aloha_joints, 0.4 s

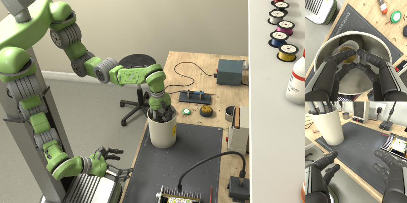R joints 46 -20 59 84 107 -128 77, 494 -317 130, 67 54 -50, 63 -78 -1, 83, tips 19 -49 147, 18 49 147, -18 49 147, -18 -49 147. L joints -27 36 53 27 114 147 0, 601 -45 135, 9 6 -99, 82 56 11, 0, tips 19 9 145, 18 -7 146, -18 -7 146, -18 8 146. Torso joints 705. Camera 829 -1018 1119, -20 72 -66, 97 22 -6
[-0.478, 0.625, 0.931, 0.464, 1.998, 2.570, -0.004, 0.00, 0.019, 0.009, 0.145, 0.018, -0.007, 0.146, -0.018, -0.007, 0.146, -0.018, 0.008, 0.146, 0.809, -0.352, 1.033, 1.461, 1.876, -2.232, 1.341, 0.66, 0.019, -0.049, 0.147, 0.018, 0.049, 0.147, -0.018, 0.049, 0.147, -0.018, -0.049, 0.147, 0.705]

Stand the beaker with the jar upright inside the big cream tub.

[-0.477, 0.578, 0.845, 0.560, 2.063, 2.490, 0.063, 0.00, 0.019, -0.013, 0.133, 0.018, 0.028, 0.121, -0.018, 0.026, 0.124, -0.018, -0.027, 0.122, 0.809, -0.353, 1.032, 1.462, 1.876, -2.232, 1.341, 0.66, 0.019, -0.050, 0.147, 0.018, 0.050, 0.146, -0.018, 0.050, 0.147, -0.018, -0.049, 0.147, 0.705]
